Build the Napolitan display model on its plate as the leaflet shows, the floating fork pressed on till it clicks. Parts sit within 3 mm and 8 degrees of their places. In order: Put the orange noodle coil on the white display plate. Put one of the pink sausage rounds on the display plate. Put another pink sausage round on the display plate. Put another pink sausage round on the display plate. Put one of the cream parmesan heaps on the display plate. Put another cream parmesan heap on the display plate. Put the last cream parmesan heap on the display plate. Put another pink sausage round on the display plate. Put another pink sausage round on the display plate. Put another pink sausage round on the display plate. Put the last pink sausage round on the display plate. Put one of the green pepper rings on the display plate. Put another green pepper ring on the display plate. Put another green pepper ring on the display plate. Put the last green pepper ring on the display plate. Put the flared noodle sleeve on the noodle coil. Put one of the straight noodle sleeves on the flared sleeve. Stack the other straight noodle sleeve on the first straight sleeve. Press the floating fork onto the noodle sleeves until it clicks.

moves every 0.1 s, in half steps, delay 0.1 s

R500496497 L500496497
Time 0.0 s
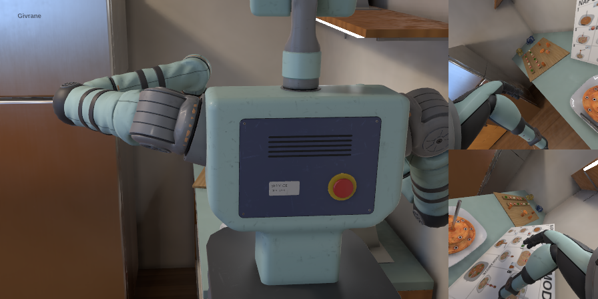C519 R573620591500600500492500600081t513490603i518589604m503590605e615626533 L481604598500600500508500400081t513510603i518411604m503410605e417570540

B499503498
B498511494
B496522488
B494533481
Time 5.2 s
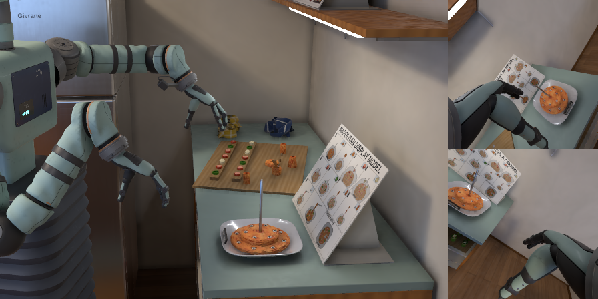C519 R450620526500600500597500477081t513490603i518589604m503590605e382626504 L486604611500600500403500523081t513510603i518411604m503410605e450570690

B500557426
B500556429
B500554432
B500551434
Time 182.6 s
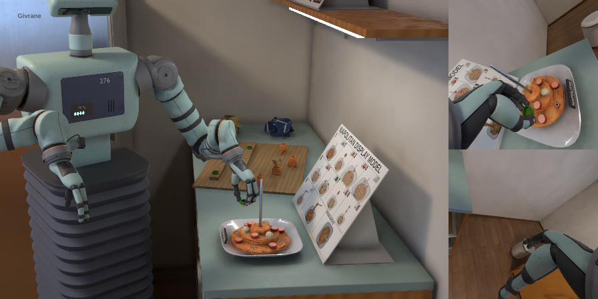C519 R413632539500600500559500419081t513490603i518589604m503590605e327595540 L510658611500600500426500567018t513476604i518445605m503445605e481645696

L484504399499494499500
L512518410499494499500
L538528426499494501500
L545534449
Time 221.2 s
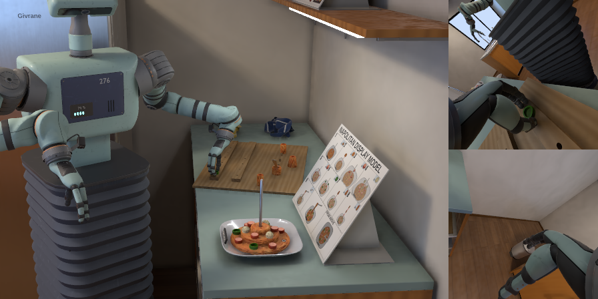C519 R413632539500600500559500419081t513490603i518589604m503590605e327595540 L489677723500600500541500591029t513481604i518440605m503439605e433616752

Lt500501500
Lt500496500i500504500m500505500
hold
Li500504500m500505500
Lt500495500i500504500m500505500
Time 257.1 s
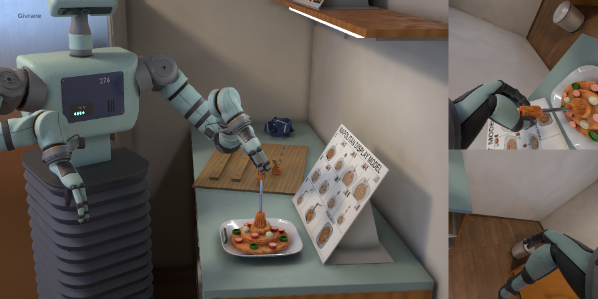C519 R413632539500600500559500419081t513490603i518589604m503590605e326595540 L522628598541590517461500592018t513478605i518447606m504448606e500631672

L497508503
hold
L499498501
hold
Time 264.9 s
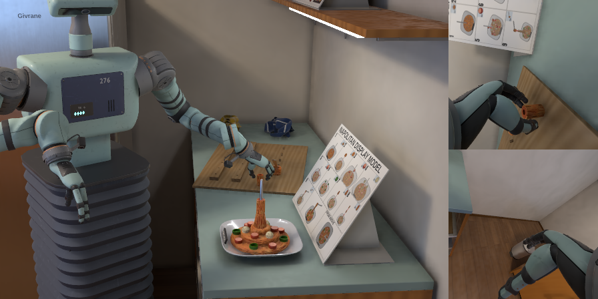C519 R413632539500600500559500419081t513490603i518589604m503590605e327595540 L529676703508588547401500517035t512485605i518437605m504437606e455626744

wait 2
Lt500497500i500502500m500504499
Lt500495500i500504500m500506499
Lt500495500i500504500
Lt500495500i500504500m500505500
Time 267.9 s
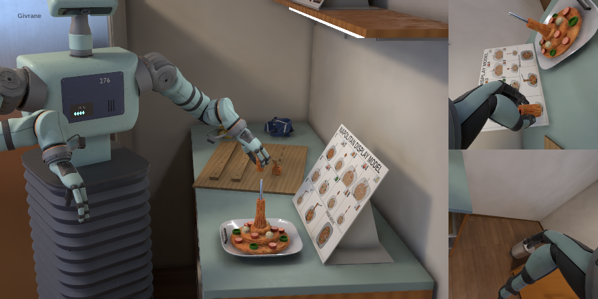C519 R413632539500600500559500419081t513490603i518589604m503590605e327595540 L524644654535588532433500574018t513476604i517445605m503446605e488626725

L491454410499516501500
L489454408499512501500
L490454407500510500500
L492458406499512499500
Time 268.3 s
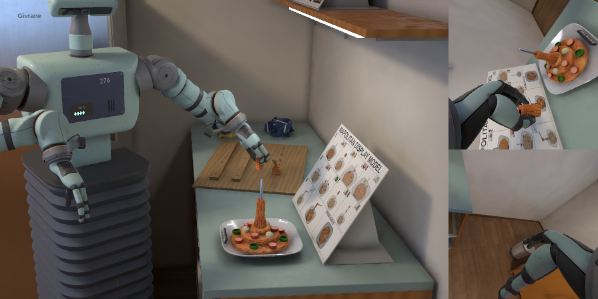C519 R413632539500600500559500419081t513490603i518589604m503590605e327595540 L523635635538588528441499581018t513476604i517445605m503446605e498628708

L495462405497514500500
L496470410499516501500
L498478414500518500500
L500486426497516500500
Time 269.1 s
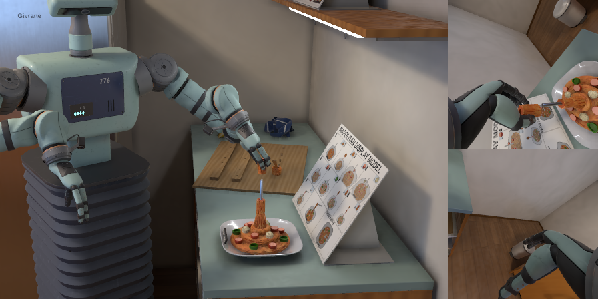C519 R413632539500600500559500419081t513490603i518589604m503590605e326595540 L522626600543588520459499591018t513476604i517445605m503446605e507624675

hold
hold
hold
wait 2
L499498504
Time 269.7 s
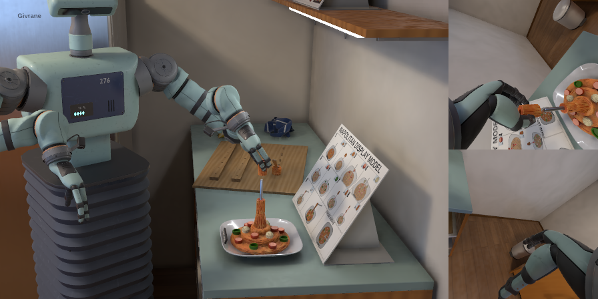C519 R413632539500600500559500419081t513490603i518589604m503590605e326595540 L522626598543588518461500592018t513476604i517445605m503446605e507623674

hold
hold
hold
Lt499495499i500503500m500501500
hold
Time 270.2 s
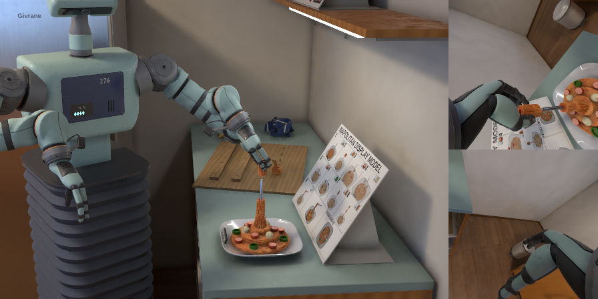C519 R413632539500600500559500419081t513490603i518589604m503590605e326595540 L522626599543588518461500592018t513476604i517445605m503446605e507623674

hold
hold
L496504502500500503500
L494510503499500504500
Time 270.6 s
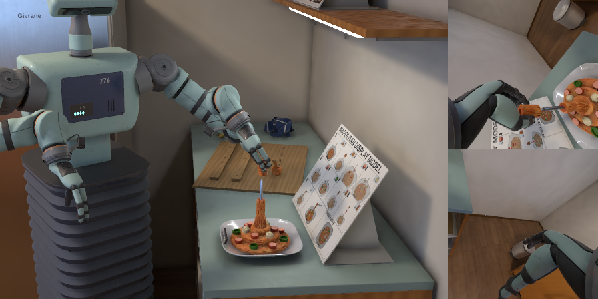C519 R413632539500600500559500419081t513490603i518589604m503590605e326595540 L522626599543588518461500592018t512476604i518445606m503445605e507624675

L497512503
L497510503
L497510503
L499508501
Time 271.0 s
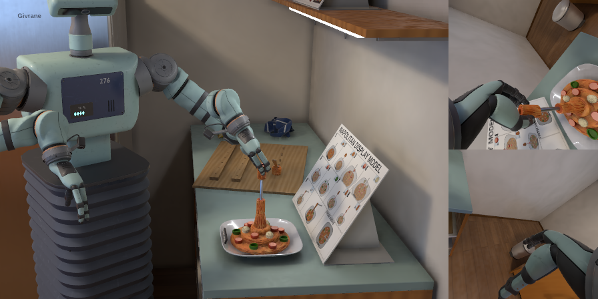C519 R413632539500600500559500419081t513490603i518589604m503590605e326595540 L522630599542589518461500592018t512476604i518445606m503445605e506625676

hold
hold
hold
L499512501
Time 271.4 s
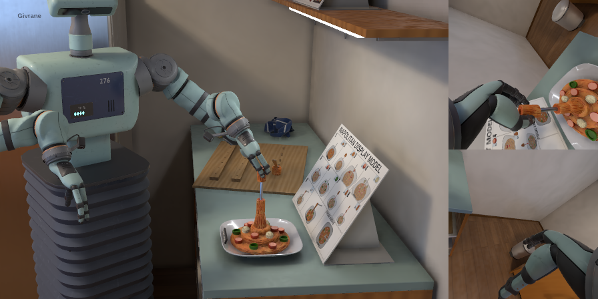C519 R413632539500600500559500419081t513490603i518589604m503590605e326595540 L522631599542589518461500592018t512475604i518445606m503445605e506625676

L499530501
L500538503
L499542504t501495499i500504499
L497534503
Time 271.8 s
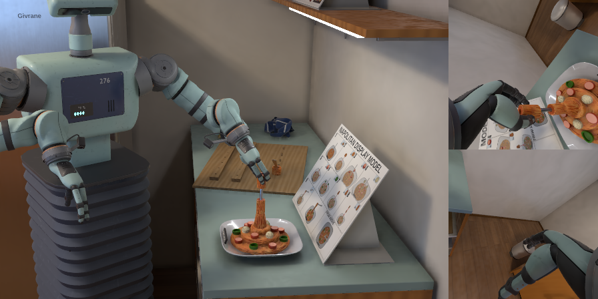C519 R413632539500600500559500419081t513490603i518589604m503590605e326595540 L522637599542589518461500592018t512475604i518445606m503445605e505627679

L499526501
L499516501t501496499i500503499
L499510501t501497499
hold
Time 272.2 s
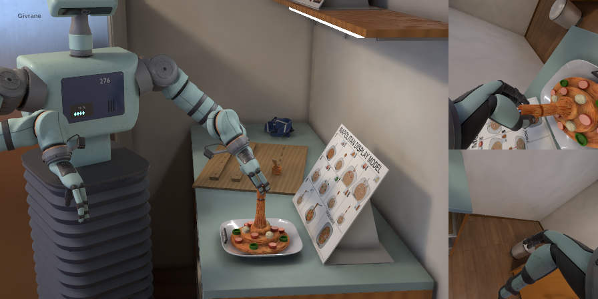C519 R413632539500600500559500419081t513490603i518589604m503590605e326595540 L522643599542589518461500592018t512475604i518445605m503445605e503629681

hold
hold
Lt500498500i500501500m500501500
Lt500499500i500499500m500499500
Lt500501500
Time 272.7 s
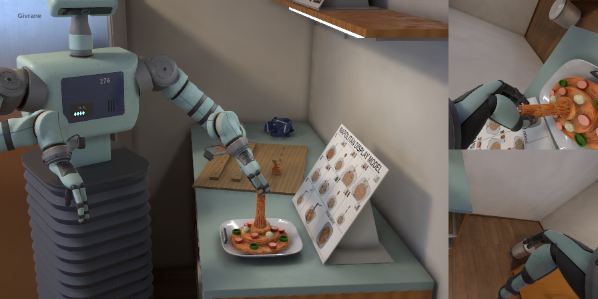C519 R413632539500600500559500419081t513490603i518589604m503590605e326595540 L522644599542589518461500592019t512476604i518445605m503445605e503629681

Lt500502500i500498500m500498500
Lt500503500i500498500m500497500
Lt500503500i500497500m500497500
Lt500506500i500495500m500494500
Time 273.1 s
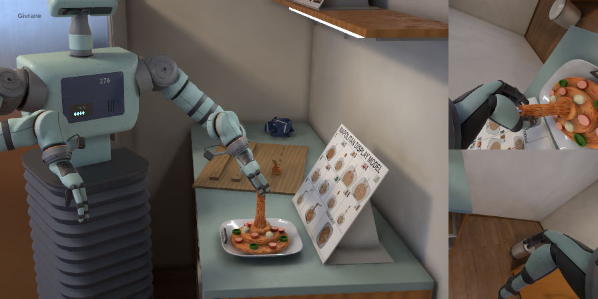C519 R413632539500600500559500419081t513490603i518589604m503590605e326595540 L522644599542589518461500592024t512479605i518442605m503442605e503629681

hold
hold
hold
hold
hold
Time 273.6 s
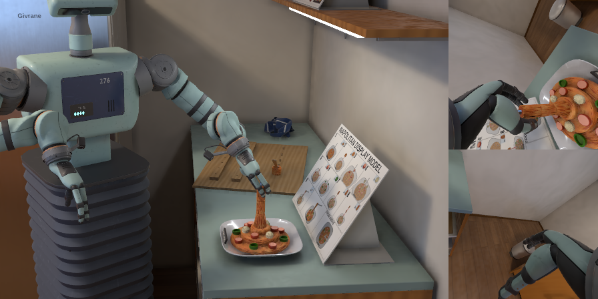C519 R413632539500600500559500419081t513490603i518589604m503590605e326595540 L522644599542589518461500592033t512484604i518438605m503438605e503629681

hold
L499496501
L499488501
L500476503
L515468511
L541466521
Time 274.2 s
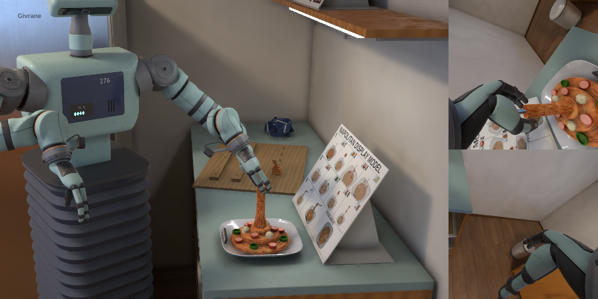C519 R413632539500600500559500419081t513490603i518589604m503590605e326595540 L523640600542589518461500592033t512484604i518438605m503438605e504628681

L560474539t501501500i500499500m501499500
L566488561500498500500
L554500583499496501500t500502500i500498500m500498500
L535506595499496501500m500499500
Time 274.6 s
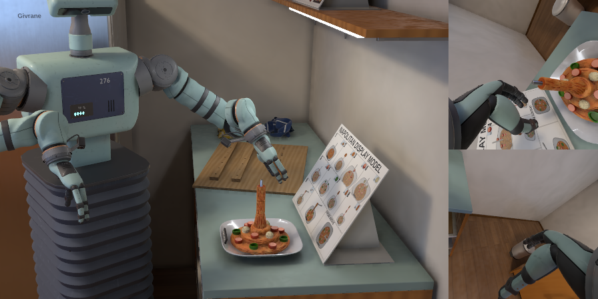C519 R413632539500600500559500419081t513490603i518589604m503590605e326595540 L535637609541589518460500592035t513484604i518437605m504437605e507623689

L520508600499494501500t500502500i500498500m500498500
L511508603500494503500e470486598
L506508603500492503500t500502500i500498500m500498500e462486595
L503510603499490504500e453486590
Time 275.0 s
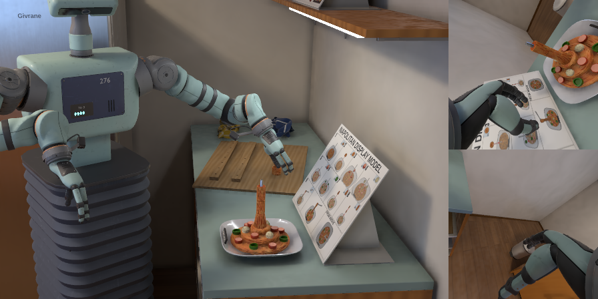C519 R413632539500600500559500419081t513490603i518589604m503590605e326595540 L540640632539590518456500590038t513486604i518435605m504435605e503619712

L503510603499490504500t500502500i500498500m500498500e447488584
L503510603499488504500e440490578
L502512605497486506500t500502500e435494568
L500510603496484507500m500499500e432494562
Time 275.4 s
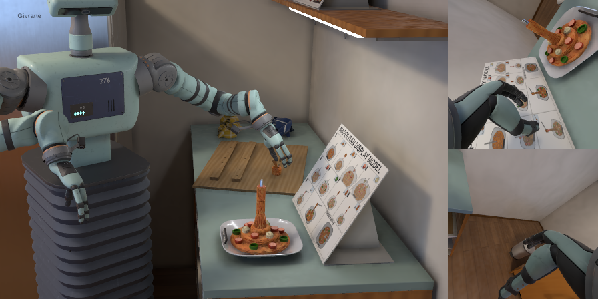C519 R413632539500600500559500419081t513490603i518589604m503590605e326595540 L541642654534592519449501586042t512488604i518433605m504433605e491616731

L501510602495480509500i500499500m500499500e433496552
L503510603495478509500e432496544
L503512606495476509500t500501500i500499500m500499500e432496538
L503512606493474510500e435494532
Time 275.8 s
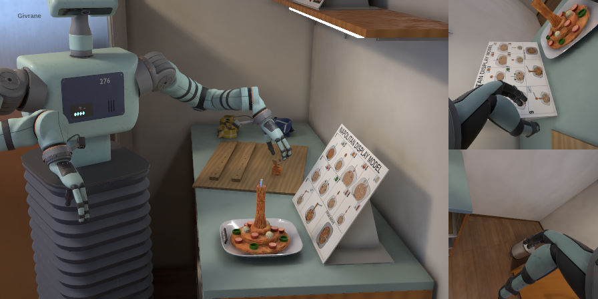C519 R413632539500600500559500419081t513490603i518589604m503590605e327595540 L541645677525595519437501578044t512489604i518432605m504432605e475615744

L502510605491472510500e440492527
L503510603489470512500e446496521
L504510602489468512500
L504510599489468509500
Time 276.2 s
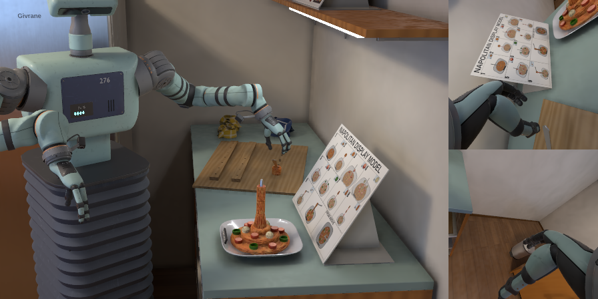C519 R413632539500600500559500419081t513490603i518589604m503590605e327595540 L542648703511598514420500560045t512490605i518432605m504432605e459613751

L503516595488468508500
L501524593485468508500
L502536589486472506500
L502548578490474505500e478526488
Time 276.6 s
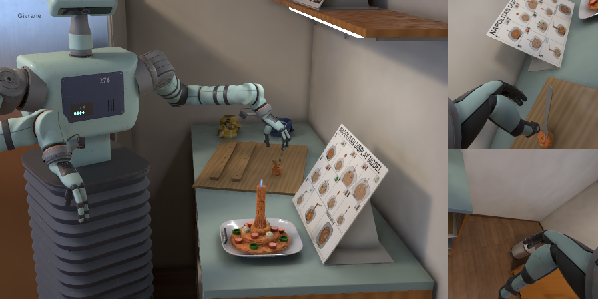C519 R413632539500600500559500419081t513490603i518589604m503590605e327595540 L543653721503600506409500542045t512490605i518432605m504432605e453613753

L500556557492480503500e485532484
L499556534496488502500e491530483
L499546516499494501500e495526485
L499530507e498520487
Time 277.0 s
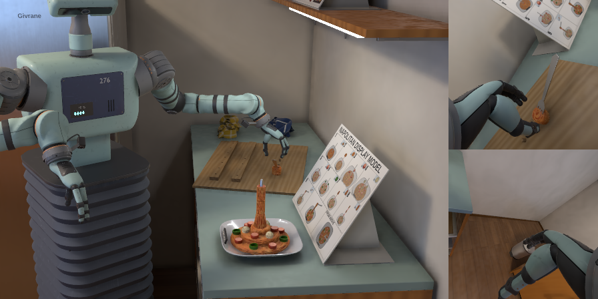C519 R413632539500600500559500419081t513490603i518589604m503590605e327595540 L543666732500600500405500530045t512490605i518432605m504432605e449619750

L499516501e500512492
hold
hold
hold
hold
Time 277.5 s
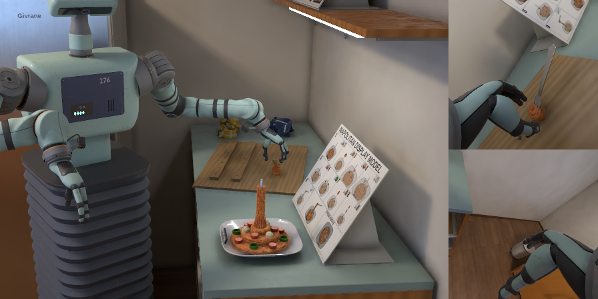C519 R413632539500600500559500419081t513490603i518589604m503590605e327595540 L543669733500600500405500530045t512490605i518432605m504432605e449622748

hold
L500496497
hold
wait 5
L507508498500498500500
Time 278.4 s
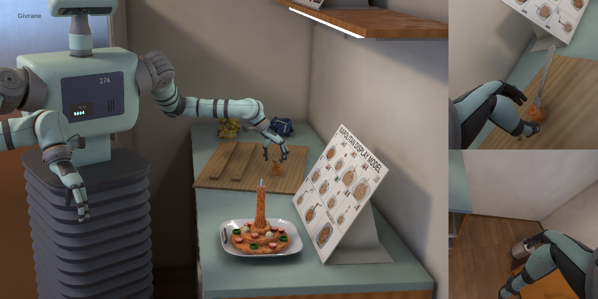C519 R413632539500600500559500419081t513490603i518589604m503590605e327595540 L543669733500600500405500530045t512490605i518432605m504432605e449622748

L514522497
L511528497500498500500
L504528498t500499500m500501500
L500524500
